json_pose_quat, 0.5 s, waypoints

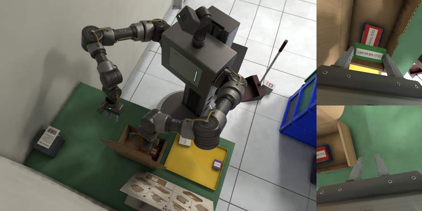R 576 -117 135, 32 13 -94, 37 -93 0, 30. L 533 132 117, 2 0 -100, -91 -41 -2, 73. Base. Camera 745 413 1310, -31 -31 -90, -70 71 -1
{"right": {"position": [0.576, -0.117, 0.135], "rotation": [0.035, -0.967, -0.185, -0.172], "gripper": 0.030}, "left": {"position": [0.533, 0.132, 0.117], "rotation": [0.006, -0.839, 0.543, -0.010], "gripper": 0.073}, "base": [0.000, 0.000, 0.000]}

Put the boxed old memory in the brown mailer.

{"right": {"position": [0.575, -0.116, 0.135]}, "left": {"position": [0.536, 0.124, 0.115], "rotation": [-0.002, -0.827, 0.562, 0.001], "gripper": 0.064}}
